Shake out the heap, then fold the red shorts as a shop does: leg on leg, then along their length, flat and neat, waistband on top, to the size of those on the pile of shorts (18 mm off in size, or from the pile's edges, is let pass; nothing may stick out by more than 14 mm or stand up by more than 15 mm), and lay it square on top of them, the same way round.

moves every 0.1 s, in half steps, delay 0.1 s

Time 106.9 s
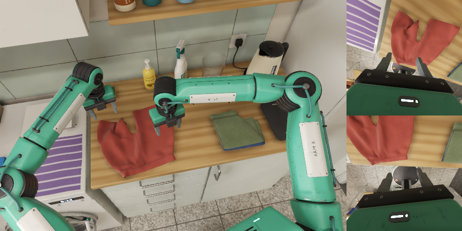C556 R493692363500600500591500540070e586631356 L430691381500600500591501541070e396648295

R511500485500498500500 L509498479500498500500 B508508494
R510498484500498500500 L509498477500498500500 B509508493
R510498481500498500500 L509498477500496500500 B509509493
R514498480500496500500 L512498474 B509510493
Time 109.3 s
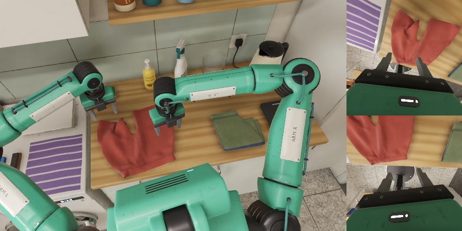C556 R493692363500600500591500540070e585626364 L430691381499600500591501541070e361648320

R509500486500498500500 L507498481 B507506495
R509500486500498500500 L507500483500498500500 B506505496
R509498489 L508500485 B505505496
R508498491 L507496486 B504504497
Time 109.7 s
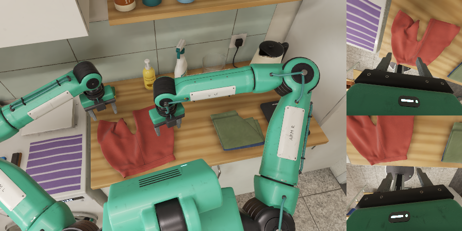C556 R493692363500600500591500540070e585626365 L430692381500600500591500541070e358647324

R503498492500498500500 L505496490 B503503497
R505498493 L505498493 B502502498
hold
L502498496
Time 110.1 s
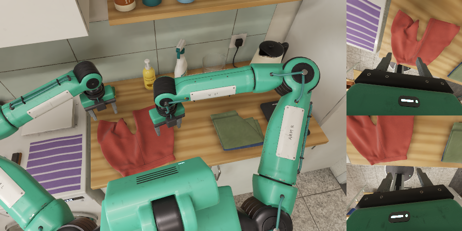C556 R493692363500600500591500541070e585626365 L431691381500600500591500540070e357647326

hold
hold
hold
L497504500502500499475
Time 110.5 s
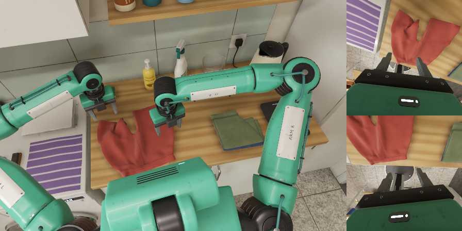C556 R493692363500600500591500541070e585626365 L431691381500600500591500540070e357647326

L494510502505500496500
L487522506508498491500
L481532509512498484500
L469544513517498480500
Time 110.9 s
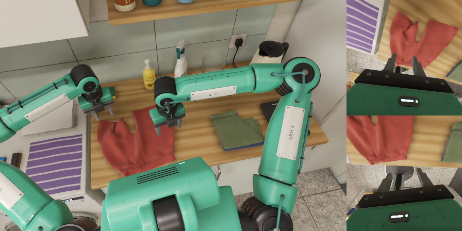C556 R493692363500600500591500541070e585626365 L428695382504600504591494541045e355650324

L463552516520498477500
L460558519523498475500
L460558519523498475500
L459558520523498475500
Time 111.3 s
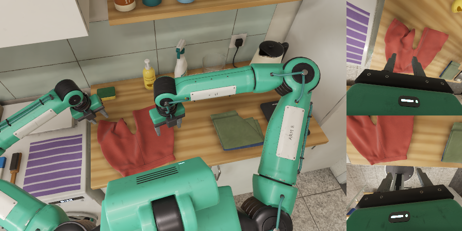C556 R493692363500600500591500541070e585626365 L422705385519597516588476540045e345660312

L459556520522498473500
L459556520523496472500e476536433
L462556520523496472500e480532440
L460556519523498475500e485528447
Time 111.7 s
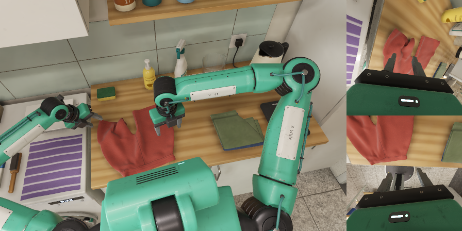C556 R493692363500600500591500541070e585626365 L413718390537588532581453536045e339670297

L460552519522498476500
L466544516518498479500
L474534512515498484500
L482522507511498488500
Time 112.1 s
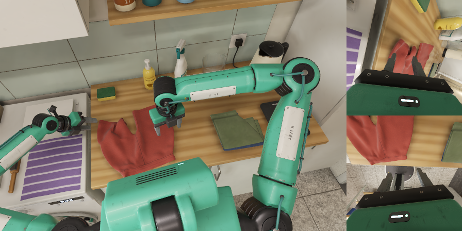C556 R493692363500600500591500541070e585627365 L403730394552573545569434528045e336675287

L490512504506498492500
L496504501503498497500
L499500498
hold
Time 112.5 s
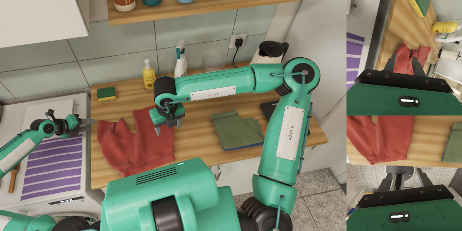C556 R493692363500600500591500541070e585627365 L401733395554568549566429526045e336677284

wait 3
L504498499
hold
L504498499
hold
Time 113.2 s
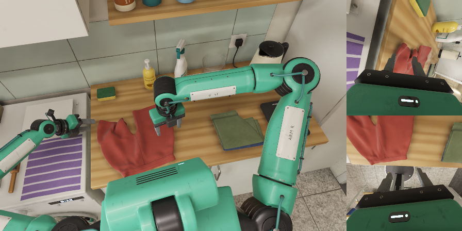C556 R493692363500600500591500541070e585627365 L401733395554568549566429526045e336677284

hold
L503496497
L502496499500500500490
L501498502500502500500
L501500504500504500500
L501502507500506500500
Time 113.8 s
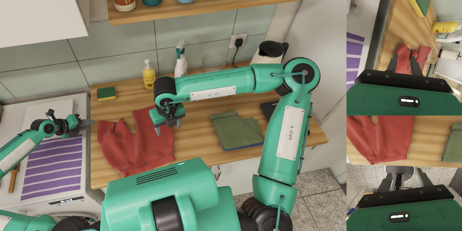C556 R493692363500600500591500541070e585627365 L401733396555568548566429525035e336677285

L501504510500508500500
L499504511501510502500
L501506513501512502500
L498506513500512500500
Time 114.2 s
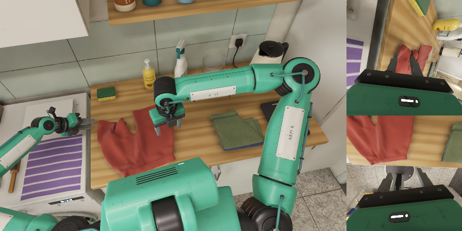C556 R493692363500600500591500541070e585627365 L401734398557568545568429522035e336678288

L499508511500514500500
L501508510502514499500
L502508509502514499500
L502508506500512500500
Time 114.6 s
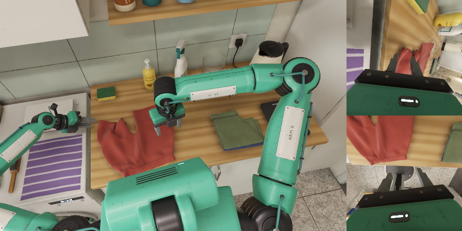C556 R493692363500600500591500541070e585627365 L400736400561568540569429516035e338680292

L501508504500512500500
L503508503501512502500
L504508505501514502500
L504510502500514500500
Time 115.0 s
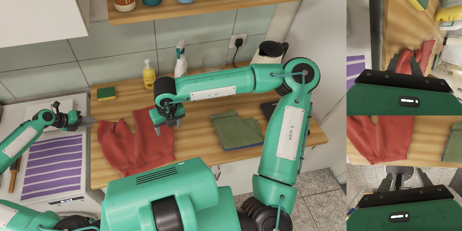C556 R493692363500600500591500541070e585627365 L400739402565568534570429508035e339682296

L504510502500512500500
L504510502500512500500
L504510499500514500500e510504526
L504510499501512502500
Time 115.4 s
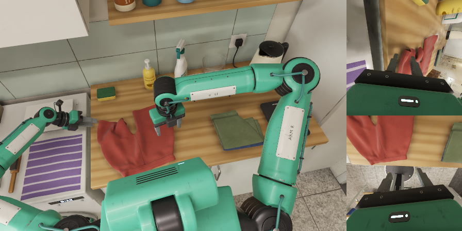C556 R493692363500600500591500541070e585627365 L401741403568568528570429502035e340684300

L510510499501510502500
L514512498498508501500
L524512500
L534510502500502500500
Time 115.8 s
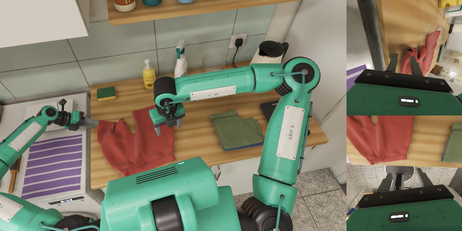C556 R493692363500600500591500541070e585626365 L402744403570568522570429496035e342684303

L537506503
L538506501
L533506501
L527506503
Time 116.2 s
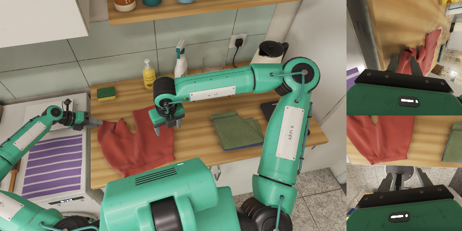C556 R493692362501600500591500541070e585626365 L407745403569569521571430495035e342685305

L520506501
L517506501
hold
hold
hold
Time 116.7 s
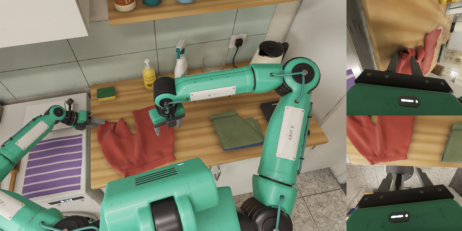C556 R493692363500600500591500541070e585626365 L409745404569569521571430496035e343685306

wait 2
L510500499
L510496499
L510494499
hold
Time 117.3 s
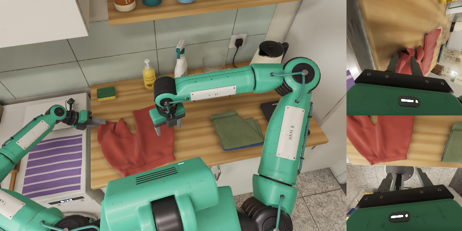C556 R493692363500600500591500540070e585626365 L410745404570569521571430495035e343685306

L506494498
L509496498
L514498501
L517498501
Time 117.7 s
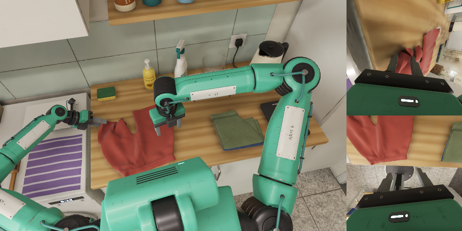C556 R493692363500600500591500541070e585626365 L411744404570568521570429495035e343685306

L513498502
hold
hold
hold
hold
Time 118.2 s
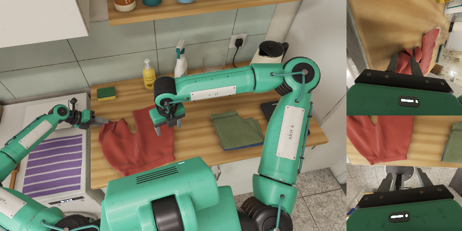C556 R493692363500600500591500541070e585626365 L413744404570568521570429495035e344686307

L503498497500500506500
L503500497502500511500
L506502498501500520500e502476511
L506504498502500527500
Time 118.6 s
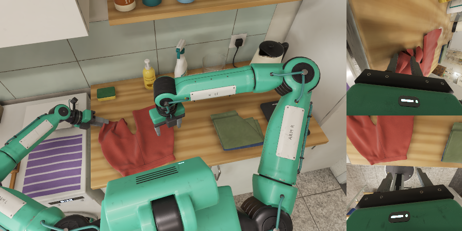C556 R493692363500600500591500541070e585626365 L413745404566572522574433495035e344685308

L506504498502500533500
L506506498500500534500
L506504498502500533500
L504504499502500530500
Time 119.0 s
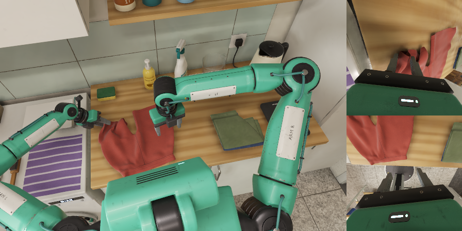C556 R493692363500600500591500541070e585626365 L414746404551583522586449494035e345679311

L503502497501500523500
L503500497500500516500
hold
L502498499501500504500
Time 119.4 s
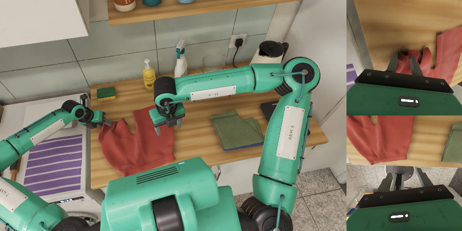C556 R493692363500600500591500541070e585626365 L414747404535591523593465494035e346676314

L502498499501500502500
hold
hold
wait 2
L502496499500500500465
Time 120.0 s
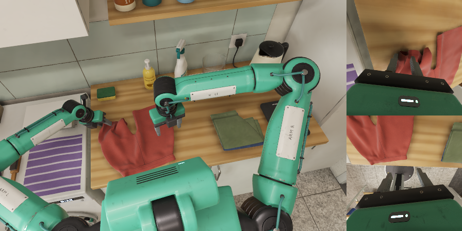C556 R493692363500600500591500541070e585626365 L414747404535591524594466494035e346676315

hold
hold
hold
hold
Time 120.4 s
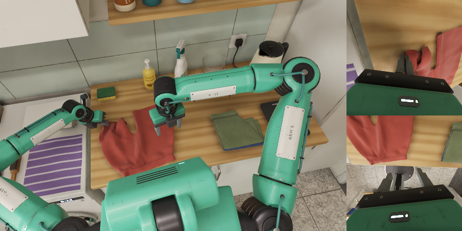C556 R493692363500600500591500541070e585626365 L414746404535591524594466494003e346676315

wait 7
R496502495500500500475
R488506492502500499500
R474514485502502496500
R462522480502502496500
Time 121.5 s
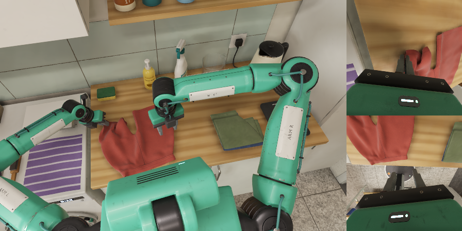C556 R492692362501600500591499541045e583626366 L414746404535591524594466494003e346676315

R448530474503502495500
R440538470505502493500e410498512
R434544467503504492500e399498509
R431546467503504492500
